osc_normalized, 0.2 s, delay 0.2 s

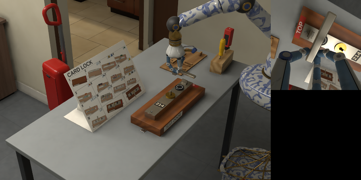R 448 370 165, -7 -7 -100, 7 99 -7, 13, tips 0 -26 147, 11 5 144, -2 6 145. Base. Camera -384 1779 1151, 51 -65 -56, -79 -61 0

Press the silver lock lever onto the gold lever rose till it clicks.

[-0.083, 0.201, 0.002, -0.012, 0.007, -0.009, 1.00, 0.000, 0.000, 0.000, 0.000, 0.000, 0.000, 0.000, 0.000, 0.000, 0.000, 0.000, 0.000]
